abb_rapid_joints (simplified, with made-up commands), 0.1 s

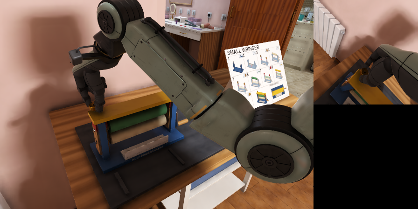R joints -25 30 95 -7 -87 8, 702 276 196, 0 0 -100, 97 25 0, 13, tips 18 32 149, 23 75 150, 8 54 86, -13 50 77. Torso joints 688. Base. Camera 219 388 474, 71 -48 -51, -55 -84 2
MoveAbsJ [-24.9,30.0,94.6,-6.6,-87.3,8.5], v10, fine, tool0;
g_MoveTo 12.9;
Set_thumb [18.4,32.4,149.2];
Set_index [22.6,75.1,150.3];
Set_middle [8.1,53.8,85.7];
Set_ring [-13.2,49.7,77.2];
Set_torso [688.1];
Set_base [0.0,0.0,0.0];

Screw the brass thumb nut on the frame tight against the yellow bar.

MoveAbsJ [-25.0,30.0,94.7,-6.7,-87.5,8.6], v10, fine, tool0;
g_MoveTo 12.1;
Set_thumb [21.7,31.0,148.7];
Set_index [20.3,78.6,150.3];
Set_middle [8.1,53.8,85.1];
Set_ring [-13.2,49.7,76.8];
